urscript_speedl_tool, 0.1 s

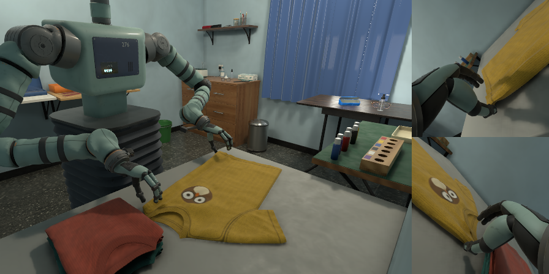R -146 361 524, 35 91 -22, 77 -41 -49, 50, tips 13 8 104, 18 71 105, 3 71 105. L 63 361 856, 35 91 -22, -77 41 49, 50, tips 13 -8 104, 18 -71 105, 4 -71 105. Base. Camera 398, 0 34 94, 100 0 0

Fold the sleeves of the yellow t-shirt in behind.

speedl(in_tool([-0.003, 0.025, -0.046, 0.09, 0.00, 0.00]), a=5) # right
rq_move(97) # right
set_thumb([0.000, 0.000, 0.000]) # right
set_index([0.000, 0.000, 0.000]) # right
set_middle([0.000, 0.000, 0.000]) # right
speedl(in_tool([-0.002, -0.022, -0.046, -0.14, 0.04, -0.02]), a=5) # left
rq_move(96) # left
set_thumb([0.000, 0.000, 0.000]) # left
set_index([0.000, 0.000, 0.000]) # left
set_middle([0.000, 0.000, 0.000]) # left
set_base([0.000, 0.000, 0.00])
